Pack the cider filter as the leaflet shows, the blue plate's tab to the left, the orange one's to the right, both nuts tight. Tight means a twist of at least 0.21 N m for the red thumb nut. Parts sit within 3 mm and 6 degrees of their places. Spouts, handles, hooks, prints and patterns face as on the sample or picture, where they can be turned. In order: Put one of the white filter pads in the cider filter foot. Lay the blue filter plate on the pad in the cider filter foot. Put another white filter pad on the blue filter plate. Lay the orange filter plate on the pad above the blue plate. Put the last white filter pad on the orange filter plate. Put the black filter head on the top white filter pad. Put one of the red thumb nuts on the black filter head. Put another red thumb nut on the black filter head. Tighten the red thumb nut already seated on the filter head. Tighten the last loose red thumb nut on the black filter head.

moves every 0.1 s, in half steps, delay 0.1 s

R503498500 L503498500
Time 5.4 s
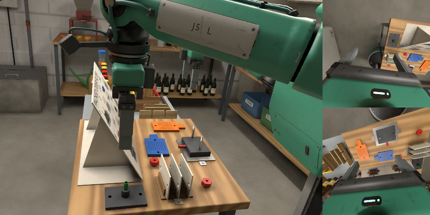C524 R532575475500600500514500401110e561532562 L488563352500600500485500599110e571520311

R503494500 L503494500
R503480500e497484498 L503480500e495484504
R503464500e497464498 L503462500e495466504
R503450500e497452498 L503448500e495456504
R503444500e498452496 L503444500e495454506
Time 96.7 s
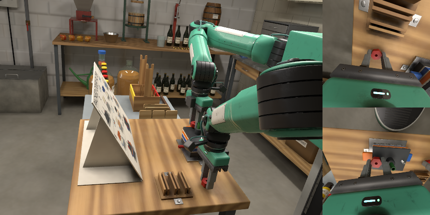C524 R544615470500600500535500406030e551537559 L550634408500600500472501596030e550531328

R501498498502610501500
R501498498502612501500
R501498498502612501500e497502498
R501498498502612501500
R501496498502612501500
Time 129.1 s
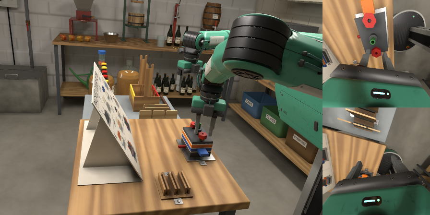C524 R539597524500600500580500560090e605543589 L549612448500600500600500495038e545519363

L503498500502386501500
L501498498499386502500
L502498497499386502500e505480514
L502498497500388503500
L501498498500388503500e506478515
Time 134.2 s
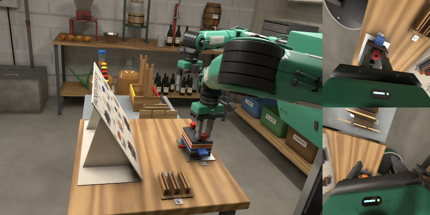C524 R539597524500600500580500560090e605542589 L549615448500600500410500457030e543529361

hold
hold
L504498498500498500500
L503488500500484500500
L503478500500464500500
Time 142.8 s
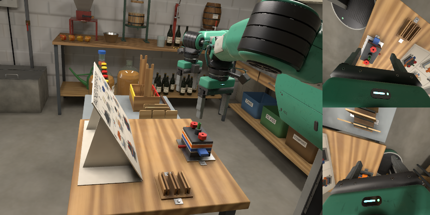C524 R539597524500600500580500560090e605543589 L551590441500600500413500451090e548513351

hold
hold
hold
hold
hold
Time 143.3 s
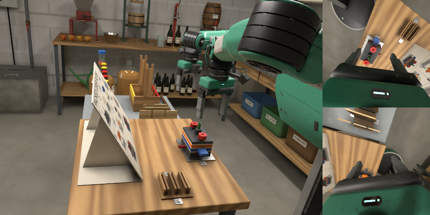C524 R539597524500600500580500560090e605543589 L551590441500600499413500451090e548513351

hold
hold
hold
hold
hold
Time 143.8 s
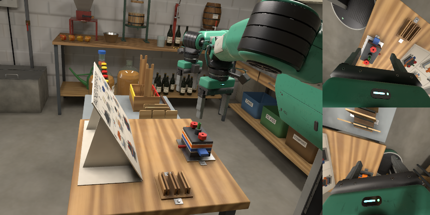C524 R539597524500600500580500560090e605543589 L551590441500600499413500451090e548513351

done
